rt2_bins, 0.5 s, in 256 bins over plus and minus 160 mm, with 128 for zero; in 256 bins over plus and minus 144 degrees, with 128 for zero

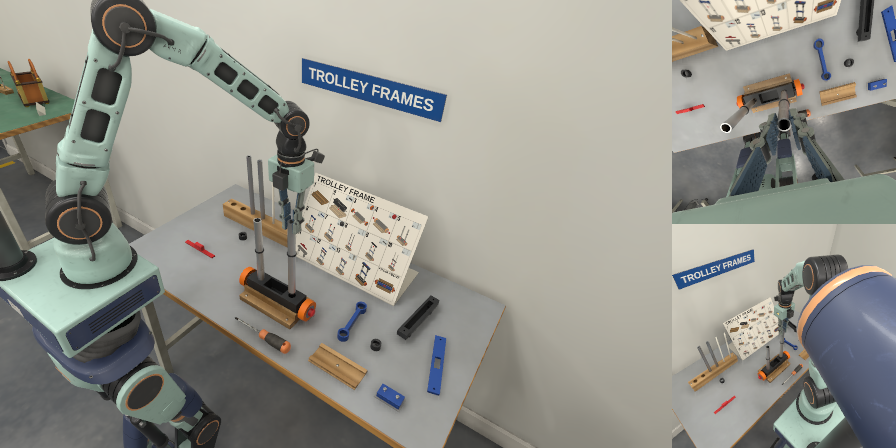R 411 -221 334, 0 0 -100, 0 -100 0, 21. Base. Camera -261 -759 974, 69 41 -60, 55 -83 6

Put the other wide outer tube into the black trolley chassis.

0 128 128 117 128 128 128 237 128 128 128
